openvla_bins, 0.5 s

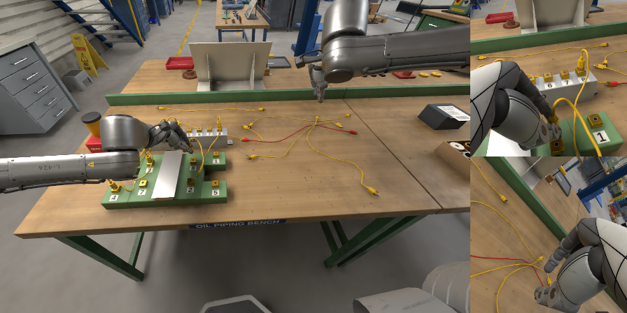R 260 -192 578, 30 66 68, 1 -72 69, 12, tips 15 31 134, 16 71 135, 7 47 80, -11 43 71. L -155 -31 623, 50 52 69, 15 73 -67, 1, tips 16 -38 135, 17 -63 136, 7 -49 67, -11 -47 60. Base. Head -9 46. Camera 535, 0 -69 -72

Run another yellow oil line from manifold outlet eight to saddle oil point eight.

128 128 128 128 128 128 29 128 128 128 128 128 128 128 128 128 128 128 128 129 144 135 134 125 131 0 128 128 128 128 128 128 128 128 128 128 128 128 128 128 128 128 128
